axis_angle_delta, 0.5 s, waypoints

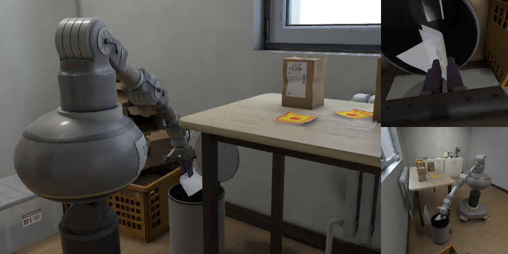R 307 597 424, 20 24 -95, -77 63 0, 14. Camera 234 -1059 1061, 5 97 -25, 100 -6 -2

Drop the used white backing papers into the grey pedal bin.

position: -1.0 -1.6 8.4; rotation: -0.79 0.62 0.00 13.0; gripper: 8.2
